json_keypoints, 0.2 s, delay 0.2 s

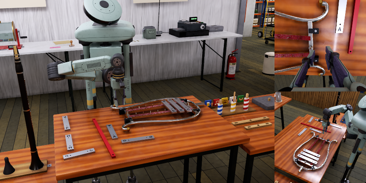R 510 75 108, 0 1 -100, 23 -97 -1, 33. Base. Camera 1964 75 719, -93 6 -35, 8 100 -2
{"arm": {"points": [509.9, 73.9, 227.8, 504.1, 100.2, 107.9, 516.0, 48.9, 107.6]}, "base": [0.0, 0.0, 0.000]}

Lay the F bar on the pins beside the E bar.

{"arm": {"points": [522.5, -29.6, 227.6, 516.5, -4.4, 107.6, 528.4, -55.6, 107.7]}, "base": [-0.2, -0.1, 0.000]}
